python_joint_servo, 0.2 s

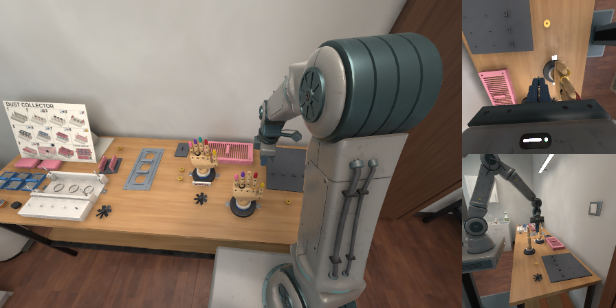R joints -23 16 -13 120 5 44 96, 464 83 232, 1 0 -100, -100 -1 -1, 2. Torso joints 555. Base. Camera 1 158 784, 66 7 -75, 10 -99 0
arm.servo_j([-0.394, 0.283, -0.220, 2.096, 0.090, 0.764, 1.679])
arm.gripper.move(0.002)
torso.move(0.555)
base.move(0.000, 0.000, 0.000)

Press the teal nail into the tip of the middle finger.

arm.servo_j([-0.468, 0.162, -0.212, 2.128, 0.048, 0.856, 1.780])
arm.gripper.move(0.000)
